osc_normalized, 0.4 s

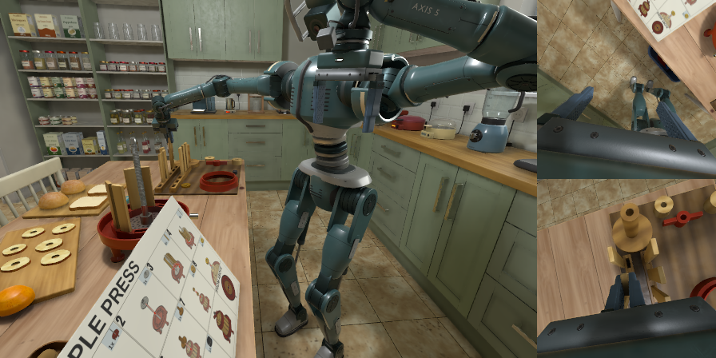R 372 -721 196, -24 -38 -89, -84 55 -1, 10. L 329 306 420, 0 0 -100, 0 -100 0, 110. Base. Camera 743 633 490, -56 -75 -35, -81 59 2

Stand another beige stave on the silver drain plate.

[0.035, 0.116, 0.681, -0.017, 0.001, -0.190, 1.00, 0.000, 0.000, 0.000, 0.000, 0.000, 0.000, -1.00, 0.000, 0.000, 0.000]
